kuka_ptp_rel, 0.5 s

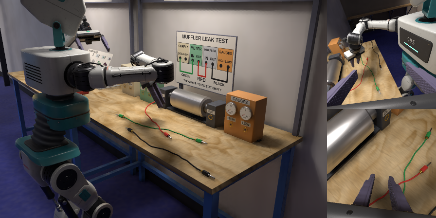R joints 96 46 -90 119 -107 106 132, 456 -255 108, 28 -34 -90, -87 -49 -8, 36. L joints 71 56 -32 107 -38 89 -41, 332 128 352, -24 -86 -45, -96 28 -3, 128. Torso joints 334. Base. Camera -543 -1283 585, 66 67 -33, 71 -70 0

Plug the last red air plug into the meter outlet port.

R: PTP_REL {A1 7.93, A2 7.01, A3 -12.81, A4 1.73, A5 6.86, A6 -1.10, A7 15.12}
L: PTP_REL {A1 -0.31, A2 0.14, A3 0.03, A4 0.19, A5 -0.05, A6 -0.12, A7 -0.20}
SET_torso({t1 1.7})
